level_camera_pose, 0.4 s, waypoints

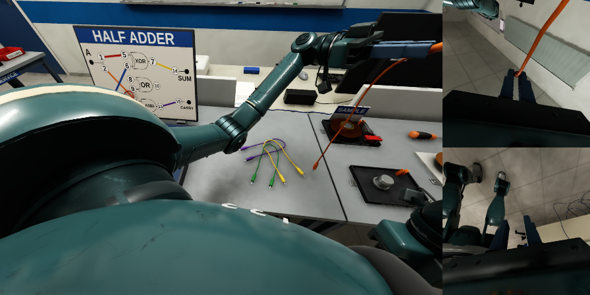R 303 380 8, -8 94 -32, 98 1 -22, 30. L 342 102 305, 58 -26 -77, 80 -2 61, 11. Base. Head 45 50. Camera 535, 0 77 64, 100 0 0
R576595252492594468598501478030 L586525326558474423580498561011 B500500500 E500500

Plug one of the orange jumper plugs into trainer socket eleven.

L585525327558474423579498561000 E495500
